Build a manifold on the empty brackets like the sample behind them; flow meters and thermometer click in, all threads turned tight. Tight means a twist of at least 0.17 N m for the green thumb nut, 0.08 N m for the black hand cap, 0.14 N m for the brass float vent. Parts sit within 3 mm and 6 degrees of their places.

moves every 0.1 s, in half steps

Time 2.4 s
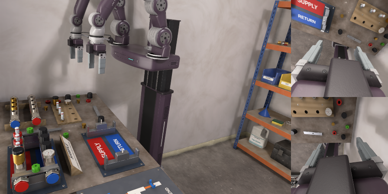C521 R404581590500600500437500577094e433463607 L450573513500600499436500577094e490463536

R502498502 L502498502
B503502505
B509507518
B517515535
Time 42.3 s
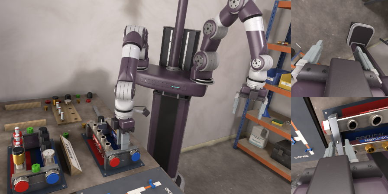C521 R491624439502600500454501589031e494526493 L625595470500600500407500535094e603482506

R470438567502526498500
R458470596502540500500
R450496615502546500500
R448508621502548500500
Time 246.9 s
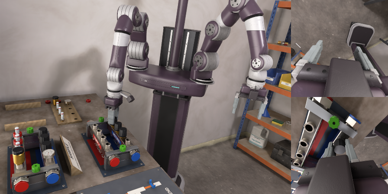C521 R476627489500600500529500596034e484507517 L625595470500600500407500535094e604481504

hold
hold
hold
R500492502
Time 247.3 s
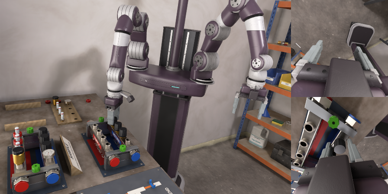C521 R476627489500600500530500595046e484507517 L625595470500600500407500535094e604481504

R500476502
R491454507
R476430518500502500500
R449440535500504500500
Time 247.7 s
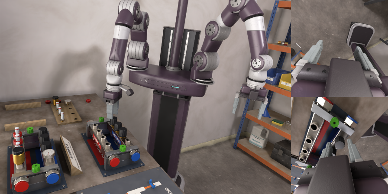C521 R474617490500600500531500595046e485500523 L625595470500600500407500536094e604481504

R416478554500506500500
R399510565502508500500
R394520572502508502500
R398522577500508502500
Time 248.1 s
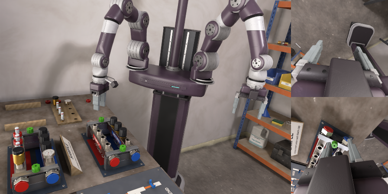C521 R455616503501600500536500593046e473498530 L625595470500600500407500535094e604481504

R403522585500508502500
R410520590502508502503
R414522594502508502500
R416522598502510502500
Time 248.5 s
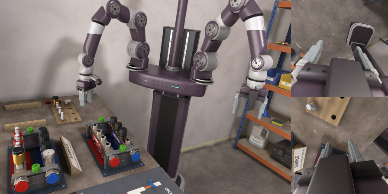C521 R435621522501600499541500591049e459502539 L625595470500600500407500535094e604481504

R418522598502510504500
R418522598502508504503
R418522598502508502500
R418522600502508502500
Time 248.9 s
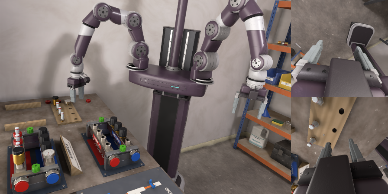C521 R417626543501600499547500588052e447507552 L625595470500600500407500535094e604481504

R420522599502508502500
R422522595502508502503
R427520589502508502500
R444520569502506502500
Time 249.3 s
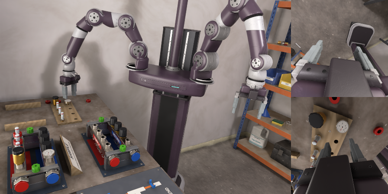C521 R401630563501600499552500585055e437515564 L624595471500600500407500535094e604481504

R467524541
R487520517
R497508506
R500500502500500502500
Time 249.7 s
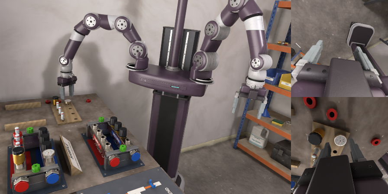C521 R396634568500600500553500585055e434520567 L624595471500600500407500535094e604481504

hold
hold
R502506502
R504516502
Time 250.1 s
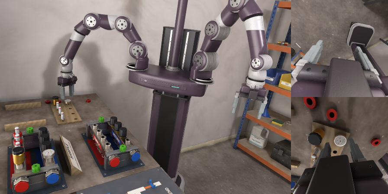C521 R396635568500600500554500584055e434520567 L624595471500600500407501535094e604481504

R504528502
R504536502
R504532502
R502520502
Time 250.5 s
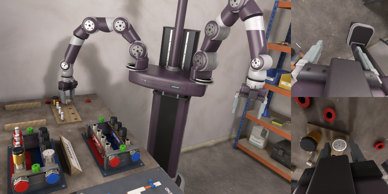C521 R397642569500600500553500584055e432525568 L624595471500600500407501535094e604481504

R502508500
R502502500
hold
R500498500500500500460
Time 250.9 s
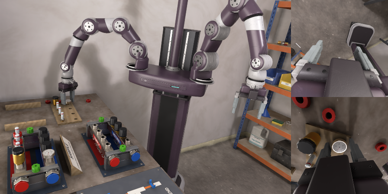C521 R397643569500600500553500584055e432526568 L624595471500600500407501535094e604481504

R500498500500500500460
R502498500500500500460
R502498500500500500490
R502498500500500500490
R502498500500500500490
hold
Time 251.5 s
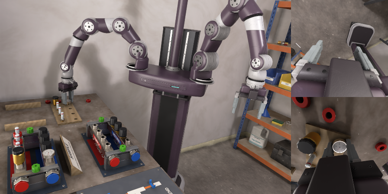C521 R397643568500600500553500584038e432526567 L624595471500600500407501535094e604481504

R500498502
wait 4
R502498500
R504498500
hold
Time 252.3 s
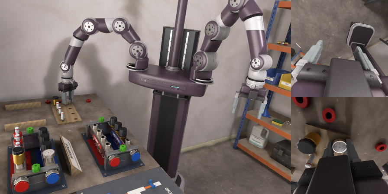C521 R397643569500600500554500584038e432526568 L624595471500600500407501535094e604481504

hold
R502482500
R504464498
R511438491
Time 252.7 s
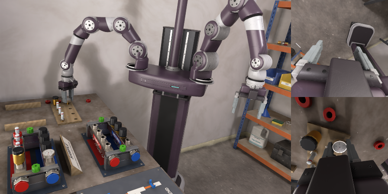C521 R397640568500600500553500584038e433523567 L624594471501600500407501535094e604481504

R522420478
R544432450
R568456424
R579472413
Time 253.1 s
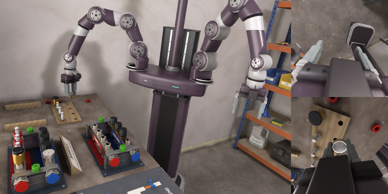C521 R406626558499600501554500584038e442510561 L625595471501600500406501535094e604481504

R580478409
R580480409
R582480408
R582480408
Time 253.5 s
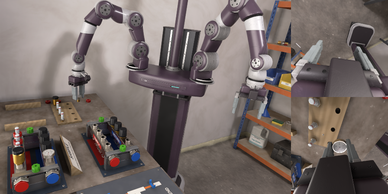C521 R423622538499600501553500584038e453503549 L624595470501600500407501535094e604481504

R582480408
R580480409
R582480408
R582482410
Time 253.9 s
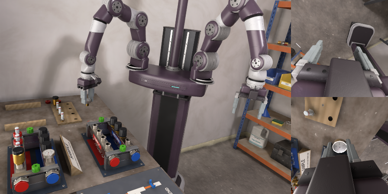C521 R440618518499600501554500584038e465498537 L625595470501600500407501535094e604481504

R580482409
R580480409
R582480408
R582480410
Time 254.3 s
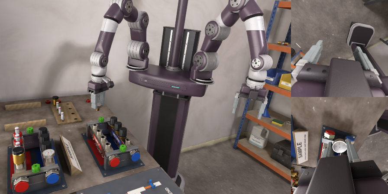C521 R458614498499600501553500585038e476497528 L625595470501600500407501535094e604481504

R580480409
R580482409
R580482409
R582480408
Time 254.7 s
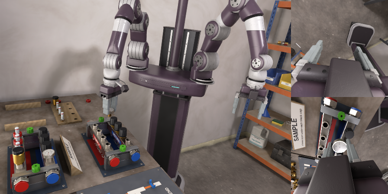C521 R475610478499600501554500584038e486499519 L625595470501600500407501535094e604481504

R580482411
R580490411
R575502417
R557532437
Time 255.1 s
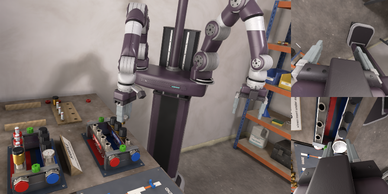C521 R492608458499600501554500584038e495505509 L625595470500600500407500535094e604481504

R537558459
R518556480
R505538493
R500518502
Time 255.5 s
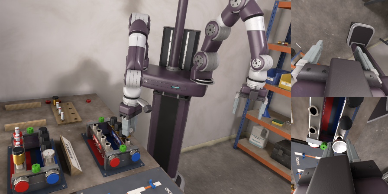C521 R497619452499600501553500584038e498514502 L625595470500600500407500536094e604480505

hold
hold
hold
hold
R498500502
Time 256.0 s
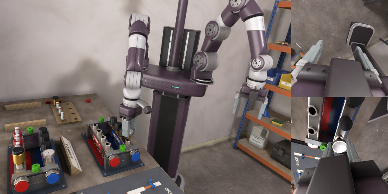C521 R497620452500600500554500584038e498514502 L625595470500600500407500535094e604481504

R498504502
R496510502
R496518502
R498524502
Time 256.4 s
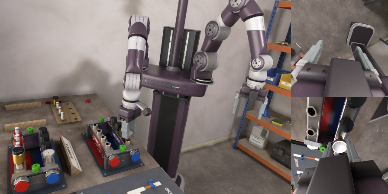C521 R497622452500600500554500584038e498516501 L625595470500600500407500535094e604481504

R498526502
R498528502
R498528502
R496536502
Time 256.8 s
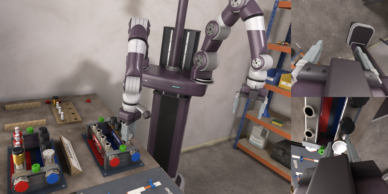C521 R497625452499600500554501584038e498518500 L625595471500600500407500535094e604480504

R496538502
R496530502500502500500
hold
hold
R498520502
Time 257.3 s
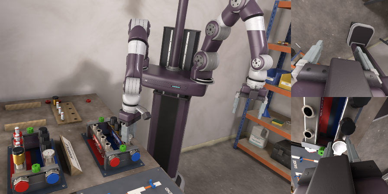C521 R497626452499600499553501585038e497519500 L625595471500600500407500535094e604481504

R498512502
R498502502
R498494502
R498492502
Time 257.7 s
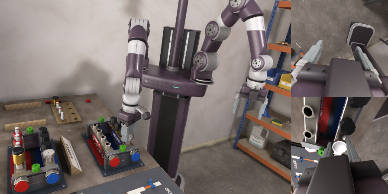C521 R497626452499600499554501584038e498518500 L625595470500600500407500535094e604481504

hold
hold
R498492502500500500512
hold
hold
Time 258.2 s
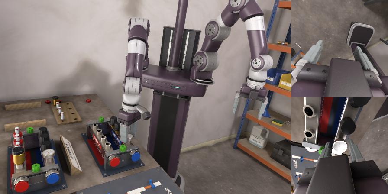C521 R497625452499600499554501584050e498518501 L625595470500600500407500535094e603480505

hold
R498492502
R498478502
R487460513500498500500
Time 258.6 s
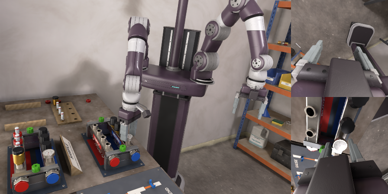C521 R496623452499600500554501584050e498516501 L625595470500600500407500535094e604481504

R469446531500492500500
R444456553500478500500
R422482573502460500500
R409502584502448500500
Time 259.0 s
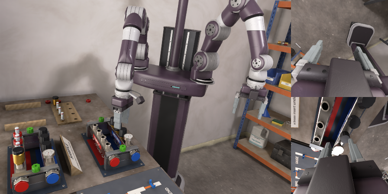C521 R485615462500600499539501592050e491506509 L625595470500600500407500535094e604480504

R405510589502444500500
R405510589502444502500
R407508588500446502500
R405508589500444502500
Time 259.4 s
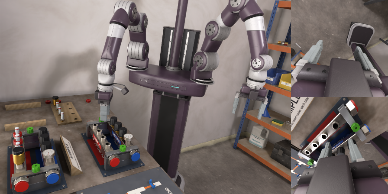C521 R465617481500600499499501600050e480502518 L625595470500600500407500536094e604481504

R405510589502444502500
R405510589502444502500
R407510588502444502500
R407508586500444502500
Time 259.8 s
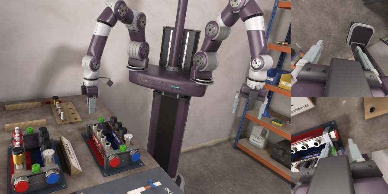C521 R446619500501600499458501591050e467502527 L625595470500600500407500535094e604481504

R407508588502444502500
R406510591502444504500
R407510588502446504500
R407508588502446502500
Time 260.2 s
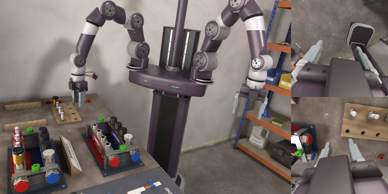C521 R426621519500600499425501566050e454504538 L625595470500600500407500535094e604481504

R407508586502444502500
R407510586500444502500
R409510586500446502500
R407510588502444504500
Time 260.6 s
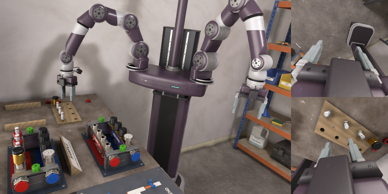C521 R406623537501600499404501529050e443509549 L624595470500600500407500535094e604481504

R407510586502444504500
R411508584502444502500
R418508577502446502500
R437512562502458504500
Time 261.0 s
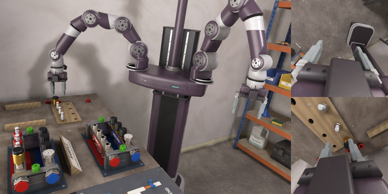C521 R387625555501600499401501488050e433517560 L624595471500600500407500535094e604481504

R465518535500478504500
R485516515
Re500518500 Le496504504
R500500502
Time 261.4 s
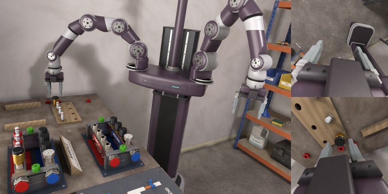C521 R382628560500600499402500479050e430522562 L624595470500600500406501535094e603481505

hold
hold
R500508502
R500520502
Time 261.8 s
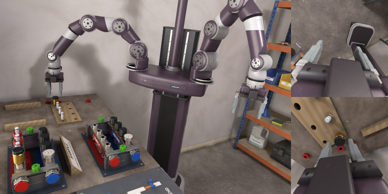C521 R382629560499600500402499479050e430522562 L624595470500600500407501535094e603481505

R500532502502500500500
R502540502
R502534502500500500500
R500522502
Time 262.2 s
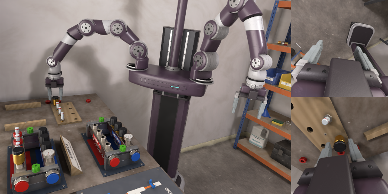C521 R381636560500600500402500479050e428528562 L624595470500600500407501535094e603481505

R502510502
hold
hold
R502498500500500500479
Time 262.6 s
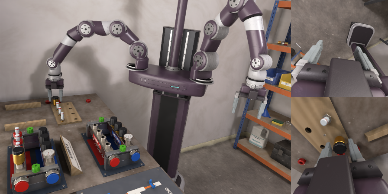C521 R381638560500600500402500479050e428529562 L624595471500600500407501535094e603481505

hold
hold
hold
R500498500500500500494
hold
